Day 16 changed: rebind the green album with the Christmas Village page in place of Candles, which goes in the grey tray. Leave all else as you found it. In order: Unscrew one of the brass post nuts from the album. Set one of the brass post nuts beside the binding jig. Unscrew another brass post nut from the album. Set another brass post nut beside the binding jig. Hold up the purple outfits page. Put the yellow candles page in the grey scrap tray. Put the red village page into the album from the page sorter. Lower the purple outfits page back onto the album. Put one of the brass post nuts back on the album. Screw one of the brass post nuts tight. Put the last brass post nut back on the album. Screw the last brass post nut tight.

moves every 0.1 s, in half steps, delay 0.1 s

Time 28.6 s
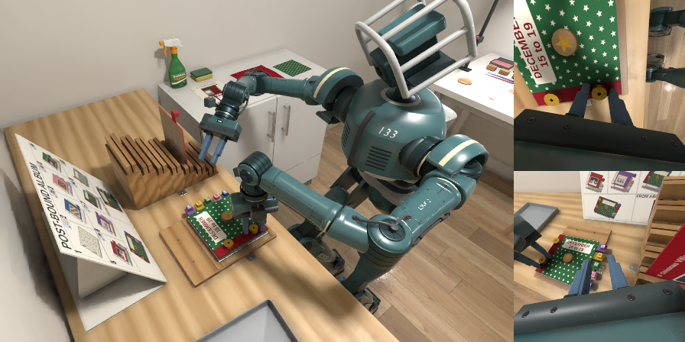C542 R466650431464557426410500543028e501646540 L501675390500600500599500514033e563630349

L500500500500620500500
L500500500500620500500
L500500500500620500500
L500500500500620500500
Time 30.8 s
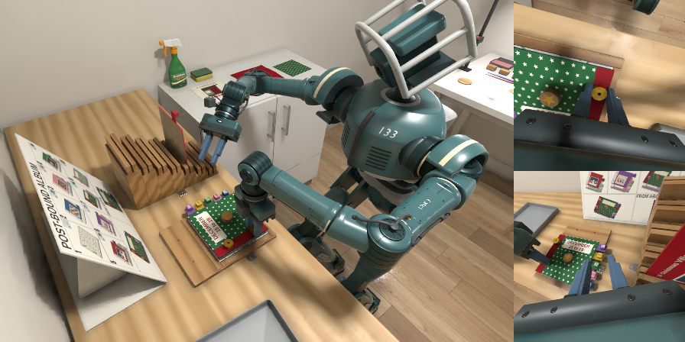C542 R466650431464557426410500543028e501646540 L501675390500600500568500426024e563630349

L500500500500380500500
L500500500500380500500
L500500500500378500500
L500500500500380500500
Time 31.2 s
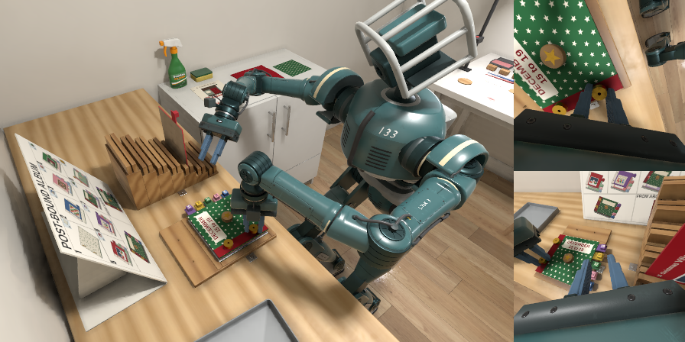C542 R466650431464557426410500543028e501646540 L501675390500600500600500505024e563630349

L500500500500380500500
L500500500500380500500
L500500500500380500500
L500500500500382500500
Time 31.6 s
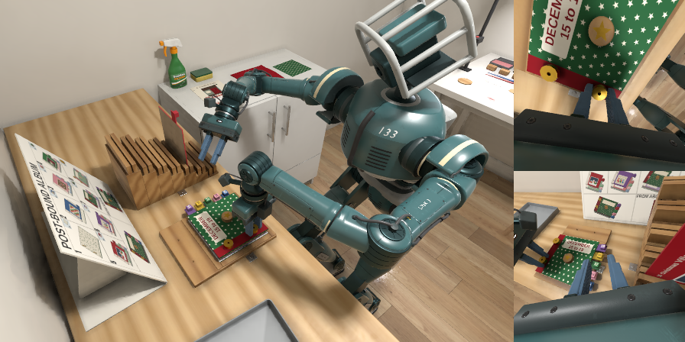C542 R466650431464557426410500543028e501646540 L501675390500600500559500581024e563630349

L500498500500382500500
L500498500500380500500
L500498500500380500500
L500498500500382500500
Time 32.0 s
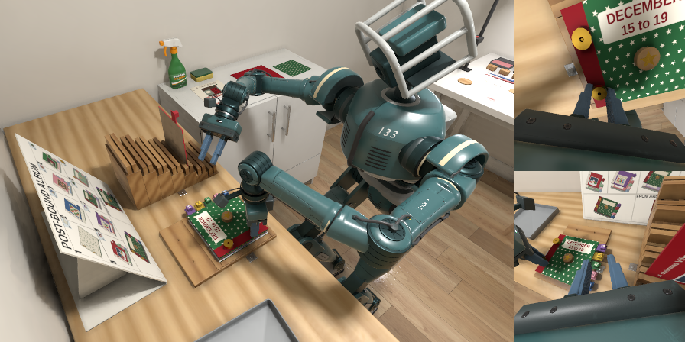C542 R466650431465557426410500543028e501646540 L501675390500600500476500597024e563630349

L500498500500380500500
L500498500500380500500
L500498500500380500500
L500498500500380500500
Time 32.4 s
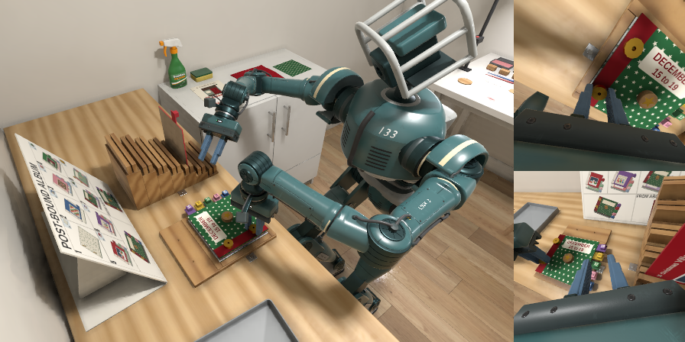C542 R466650431465557426410500543028e501646540 L501675390500600500410500544024e563630349

L500498500500380500500
L500498500500380500500
L500498500500388500510
L500498500500428500509
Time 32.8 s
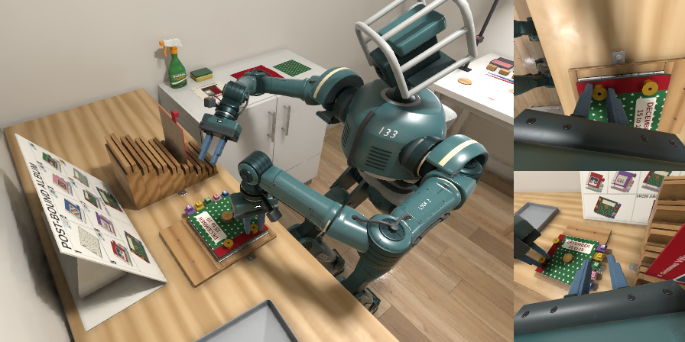C542 R466650431465557426410500543028e501646540 L501675390500600500409500459025e563630349

L500500500500472500500
hold
hold
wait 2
L500500500500548500500
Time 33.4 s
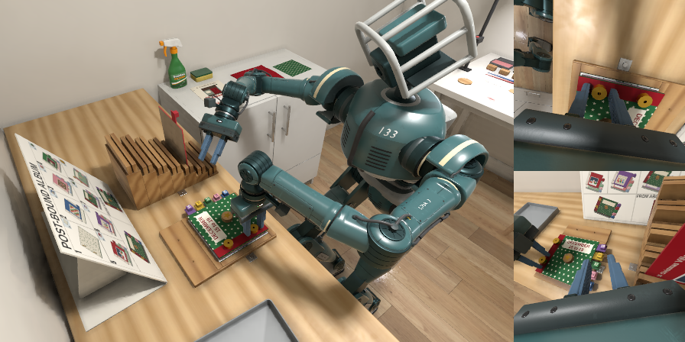C542 R466650431464557426410500543028e501646540 L501675390500600499420500440033e563630349

L500500500500596500500
L500500500500618500500
L500500500500620500500
L500500500500620500500
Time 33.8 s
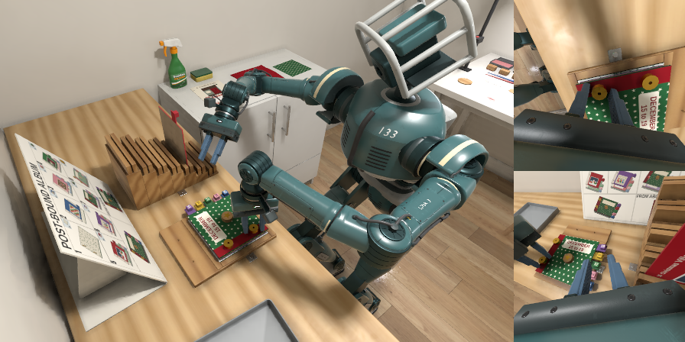C542 R466650431464557426410500543028e501646540 L501675390500600500400500492033e563630349

L500500500500618500500
L500500500500618500500
L500500500500618500500
L500500500500620500500
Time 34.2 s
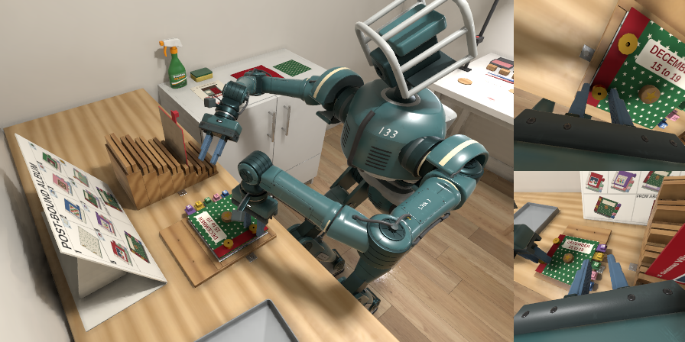C542 R466650431464557426410500543028e501646540 L501675390500600500430500571033e563630349

L500500500500620500500
L500500500502620501500
L500500500502620501500
L500500500500620500500
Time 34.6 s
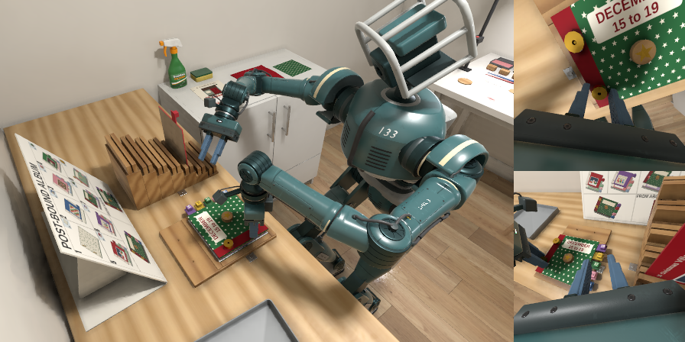C542 R466650431464557426410500543028e501646540 L501675390500600500511500599033e563630349

L500502500500620500500
L500500500500618500500
L500500500500620500500
L500500500500620500500
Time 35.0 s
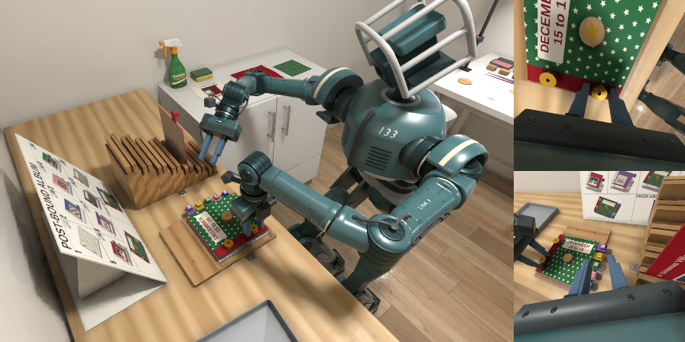C542 R466650431464557426410500543028e501646540 L501675390500600500583500555033e563630349

L500500500500618500500
L500500500502620501500
L500500500502618501500
L500502500500620500500
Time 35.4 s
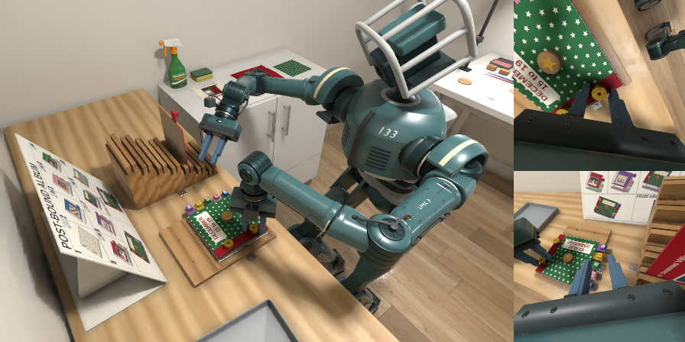C542 R466650431464557426410500543028e501646540 L501675390500600500596500471033e563630349

L500500500500620500500
L500500500500620500500
L500500500500618500500
L500500500499620502500
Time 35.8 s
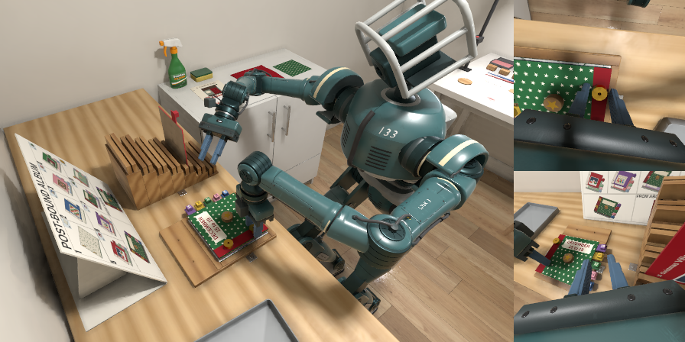C542 R466650431464557426410500543028e501646540 L501675390500600500539500408033e563630349

L500500500499610502488
L500500500500570500500
L500500500500528500500
L500500500
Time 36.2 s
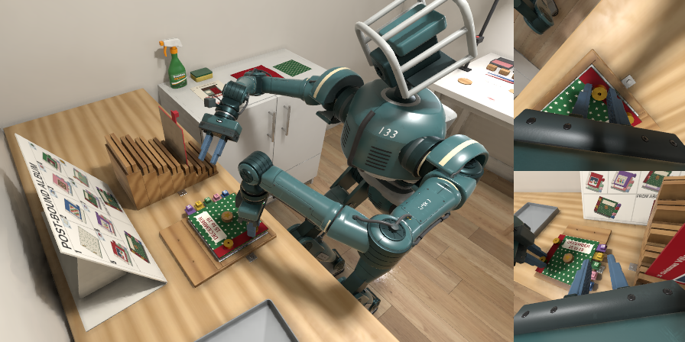C542 R466650431464557426410500543028e501646540 L501675390500600500467500406024e563630349

hold
L500500500500500500496
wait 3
L500500500500450500500
L500500500500402500500
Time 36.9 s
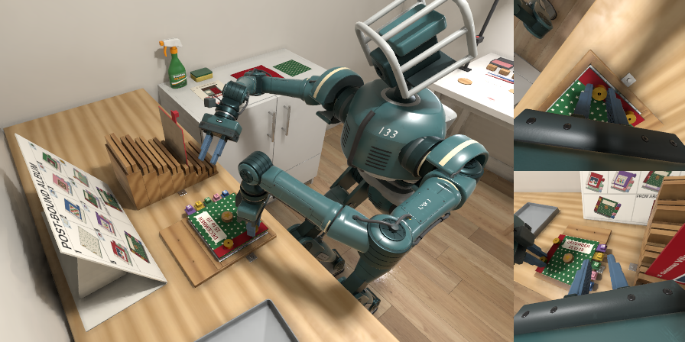C542 R466650431464557426410500543028e501646540 L501675390500600500467500406024e563630349

L500500500500382500500
L500500500501380498500
L500500500501380498500
L500500500500380500500
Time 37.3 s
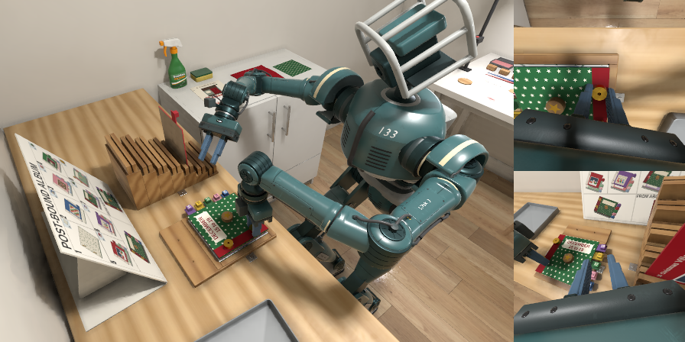C542 R466650431464557426410500543028e501646540 L501675390500600500550500414024e563630349

L500500500500380500500
L500500500500380500500
L500500500500382500500
L500500500500382500500
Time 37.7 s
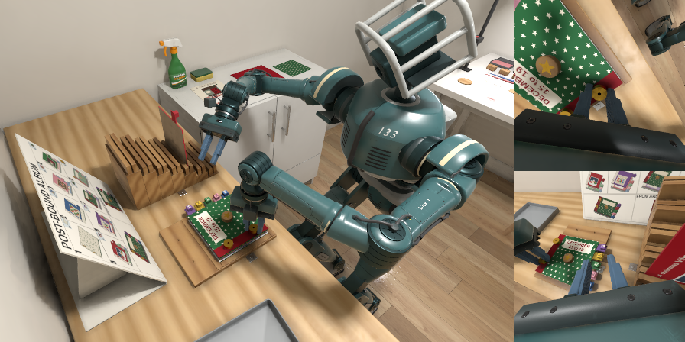C542 R466650431464557426410500543028e501646540 L501675390500600500599500483024e563630349

L500500500500380500500
L500500500500380500500
L500500500500380500500
L500502500501380498500
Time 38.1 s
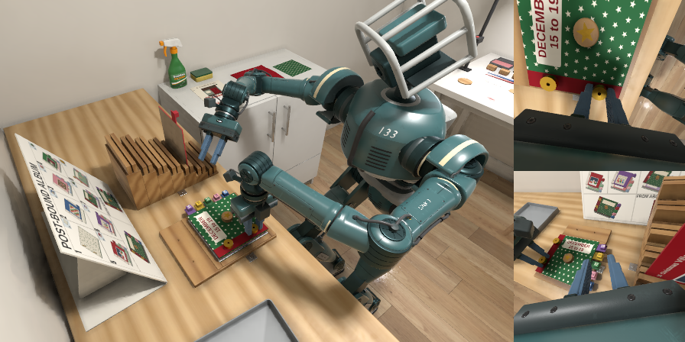C542 R466650431464557426410500543028e501646540 L501675390500600500575500566024e563630349

L500502500501380498500
L500502500500380500500
L500502500500382500500
L500502500500382500500
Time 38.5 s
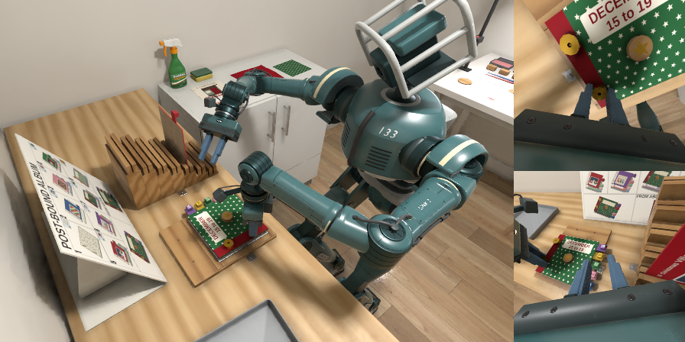C542 R466650431464557426410500543028e501646540 L501675390500600500497500600024e563630349

L500502500501380498500
L500502500501380498500
L500502500500380500500
L500502500498380499500
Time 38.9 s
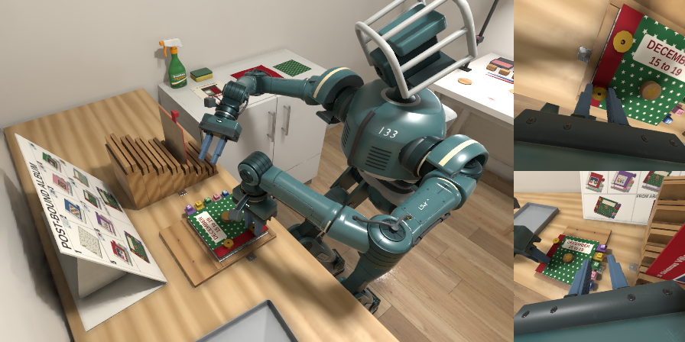C542 R466650431464557426410500543028e501646540 L501675390500600500422500562024e563630349

L500502500501380498500
L500502500501382498500
L501502498500380500500
L500500500498388499500e499508502
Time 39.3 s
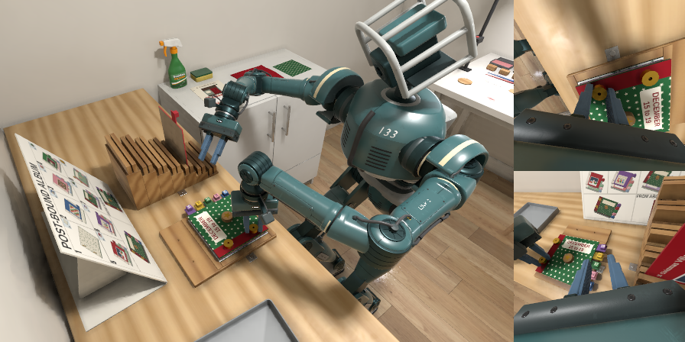C542 R466650431464557426410500543028e501646540 L501675390500600500402500479024e563630349

L500498500500430500500
L500496500500474500500
hold
hold
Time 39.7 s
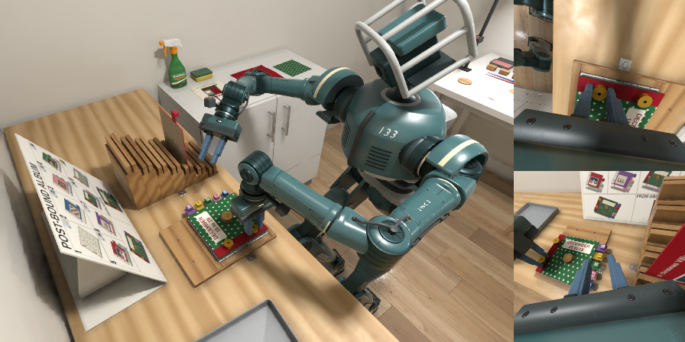C542 R466650431464557426410500543028e501646540 L501675390500600500420500440024e563631349

hold
L500480500500506500500
L502466497500514500500
L506472489500542500500
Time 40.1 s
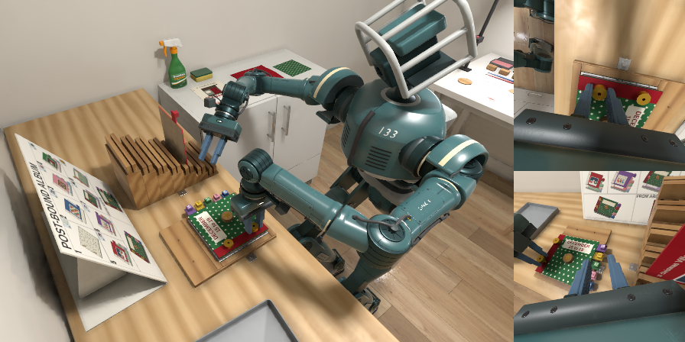C542 R466650431465557426410500543028e501646540 L501672390500600500418500442024e563630349

L511490483500572500500
L513500480500592500500
L513502480500600500500
L514502478500600500500
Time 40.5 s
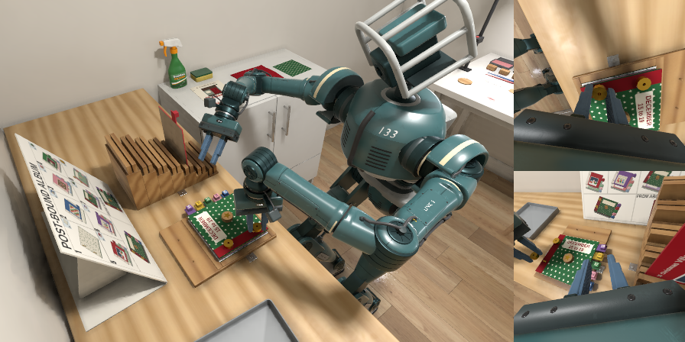C542 R466650431465557426410500543028e501646540 L503670386500600500400500493024e565629347

L514500478500602500500
L514500478500602500500
L514502478500602500500
L514502478500604500500
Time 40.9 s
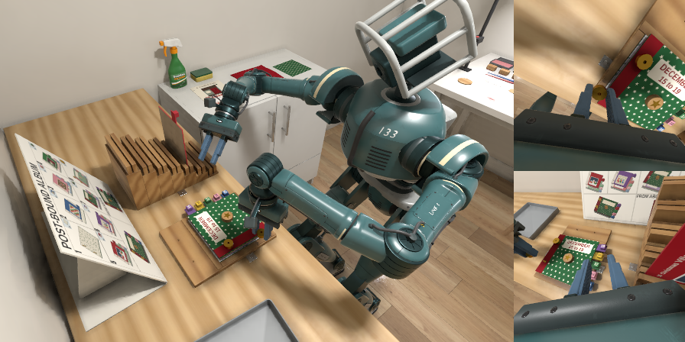C542 R466650431465557426410500543028e501646540 L506670381500600500422500563024e568629343

L514502478500602500500
L514500478500600500500
L514502478500602500500
L514502478500602500500
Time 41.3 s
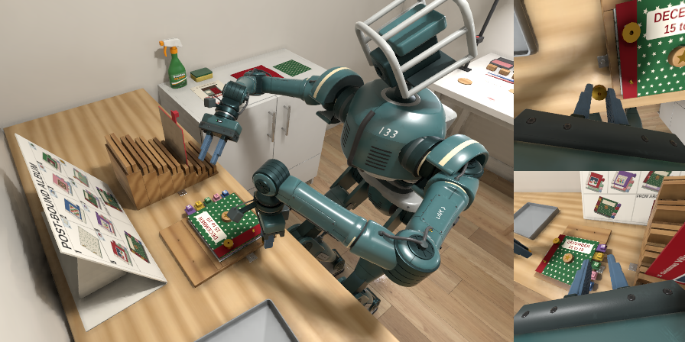C542 R466650431465557426410500543028e501646540 L509670377500600500486500599024e572630339

L513506480500596500500
L510528487500568500500
L505550494500538500500
L502556497500516500500
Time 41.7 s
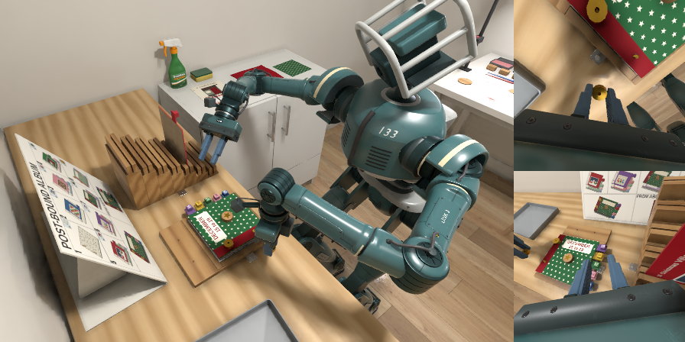C542 R466650431464557426410500543028e501646540 L512675373500600500543500590024e576632337

L501548498
L500534500
L500522500500500500512
L500510500
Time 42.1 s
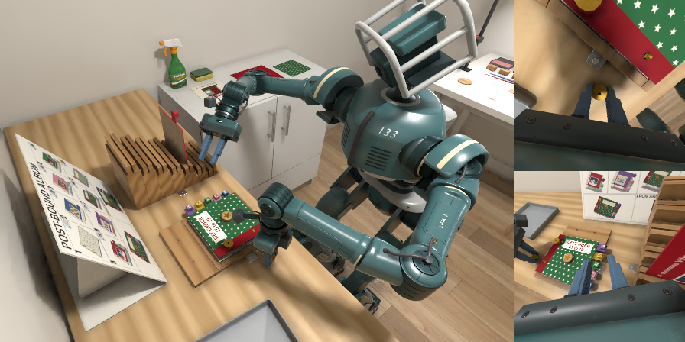C542 R466650431464557426410500543028e501646540 L512684373500600500547500588025e577637336

L500504500
hold
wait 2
L500472500
L498444499500502500500
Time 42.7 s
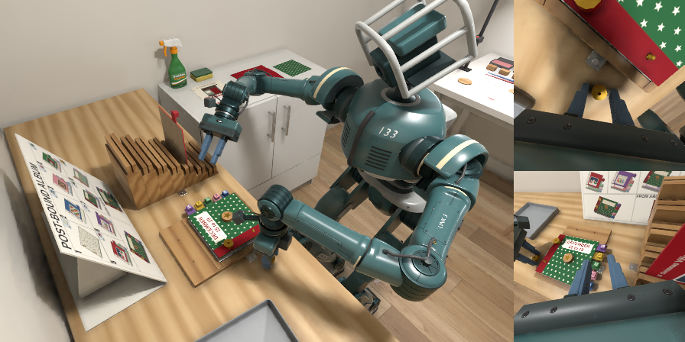C542 R466650431464557426410500543028e501646540 L512685373500600500547500588036e577637336

L494424501500514500500
L489426501500532500500
L478452506500564500500
L468482506500592500500
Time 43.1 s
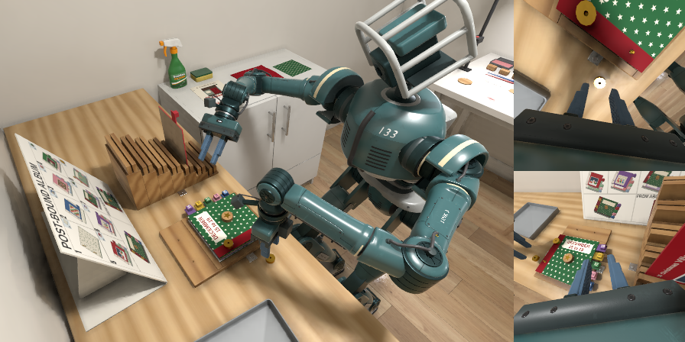C542 R466650431464557426410500543028e501646540 L511671373500600500557500582036e575631337

L464496508500606500500
L462498506502608501500
L464500508502608501500
L462500506500610500500
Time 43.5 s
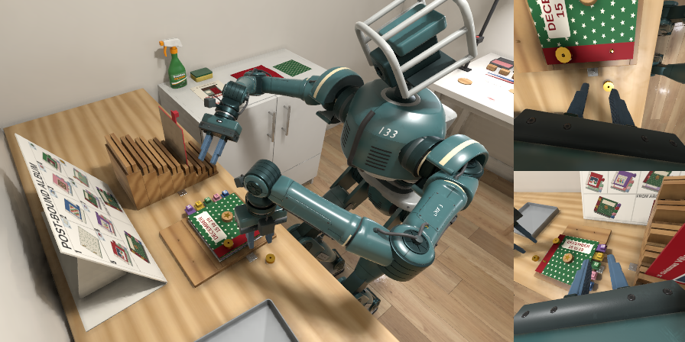C542 R466650431464557426410499543028e501646540 L503668374500600500597500525036e569629342

L462498506499608502500
L464498508502608501500
L464500508502610501500
L464500508500608503500
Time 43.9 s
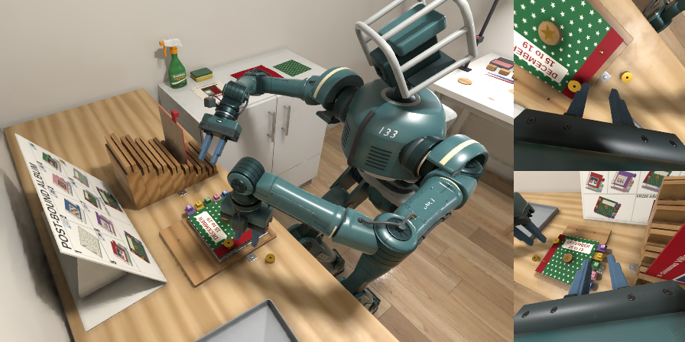C542 R466650431464557426410499543028e501646540 L495668376501600501585500448036e563628348

L462500506500606503500
L465498506502604501500
L471498505500586500500
L479500504499562502500
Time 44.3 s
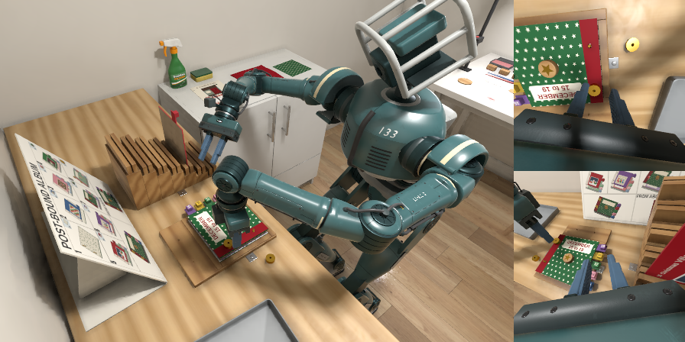C542 R466650431464557426410499543028e501646540 L488668377501600501524501403036e558626356

L489500501499534502500
L497500500
hold
hold
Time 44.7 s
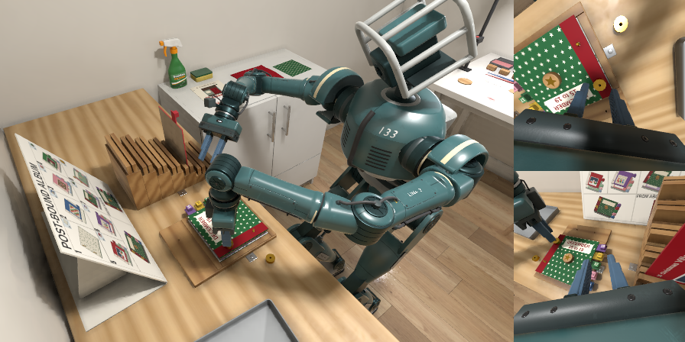C542 R466650431464557426410500543028e501646540 L485667378500600500494500400036e556625359

L500512500
L500524500
L498530499
L498528499
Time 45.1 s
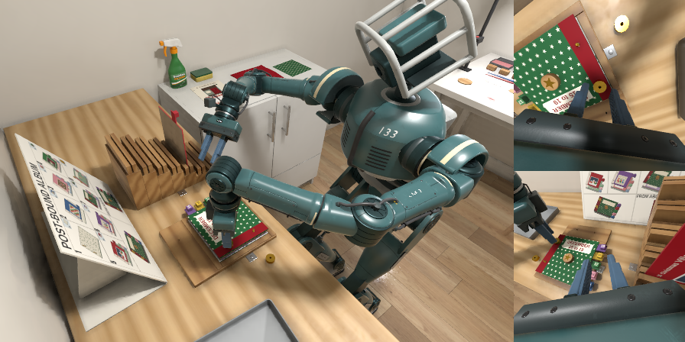C542 R466650431465557426410500543028e501646540 L485670378500600500494500400036e556627358

L500526500
L500524500500502500485
hold
L499504502
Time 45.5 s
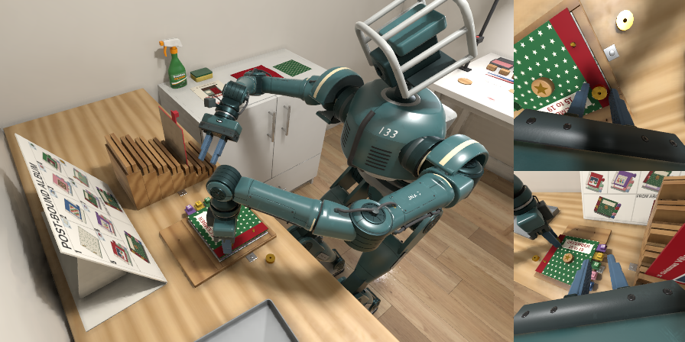C542 R466650431464557426410500543028e501646540 L485676378500600500494500400030e556630358

hold
L499500502500492500500
L499500502500450500496
L500500500500406500500
